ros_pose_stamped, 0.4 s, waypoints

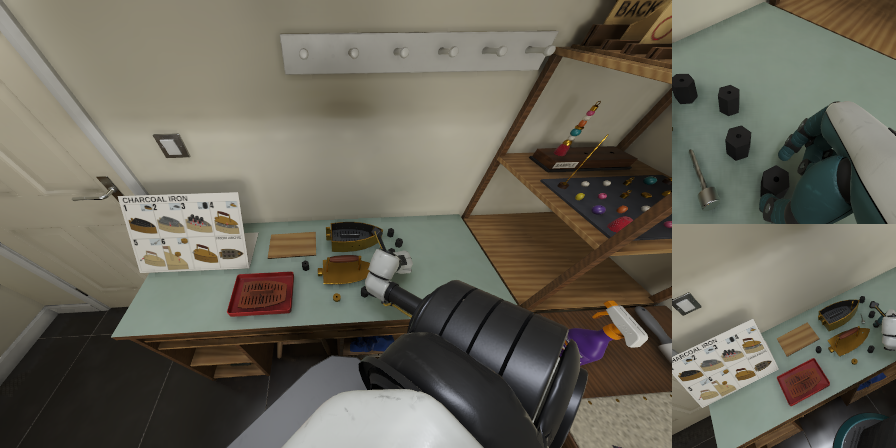R 281 -542 46, 38 -18 -91, -42 -91 0, 22, tips 15 21 124, 15 72 125, 6 43 74, -10 40 66, -22 39 60. Base. Camera 50 -59 762, 53 -46 -72, -66 -75 0
pose: {position: {x: 0.2814, y: -0.5421, z: 0.0458}, orientation: {x: 0.953, y: -0.212, z: 0.211, w: 0.046}}
gripper: {position: 0.0218}
thumb: {thumb_x: 0.0154, thumb_y: 0.0210, thumb_z: 0.1243}
index: {index_x: 0.0155, index_y: 0.0722, index_z: 0.1255}
middle: {middle_x: 0.0061, middle_y: 0.0435, middle_z: 0.0743}
ring: {ring_x: -0.0099, ring_y: 0.0402, ring_z: 0.0663}
little: {little_x: -0.0216, little_y: 0.0393, little_z: 0.0598}
base: {forward: 0.0000, left: 0.0000, turn_left: 0.000}

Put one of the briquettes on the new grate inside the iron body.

pose: {position: {x: 0.2818, y: -0.5423, z: 0.0302}, orientation: {x: 0.953, y: -0.212, z: 0.210, w: 0.046}}
gripper: {position: 0.0217}
thumb: {thumb_x: 0.0153, thumb_y: 0.0213, thumb_z: 0.1243}
index: {index_x: 0.0154, index_y: 0.0723, index_z: 0.1254}
middle: {middle_x: 0.0061, middle_y: 0.0437, middle_z: 0.0749}
ring: {ring_x: -0.0092, ring_y: 0.0403, ring_z: 0.0662}
little: {little_x: -0.0218, little_y: 0.0392, little_z: 0.0593}
